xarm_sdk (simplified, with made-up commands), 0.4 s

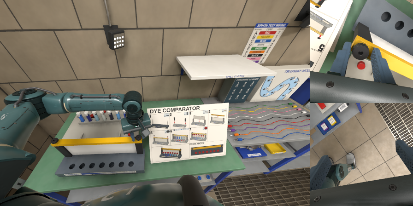R 201 -369 864, 33 1 -94, -2 -100 -1, 110. L 378 173 983, 0 1 -100, -55 83 1, 35. Base. Head 15 40. Camera 111 22 1438, 74 20 -64, 26 -97 0
right.set_servo_cartesian([200.8, -368.6, 863.6, -179.2, -19.2, -1.2])
right.set_gripper_position(850)
left.set_servo_cartesian([378.1, 172.8, 983.5, 179.5, 0.0, -146.3])
left.set_gripper_position(269)
base.move(0.0, 0.0, 0.0)
head.move(15.0, 40.1)

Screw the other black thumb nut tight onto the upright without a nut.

right.set_servo_cartesian([200.8, -368.5, 863.6, -179.2, -19.2, -1.2])
left.set_servo_cartesian([377.8, 173.1, 983.7, 180.1, 0.5, -89.6])
base.move(0.0, 0.2, 0.0)
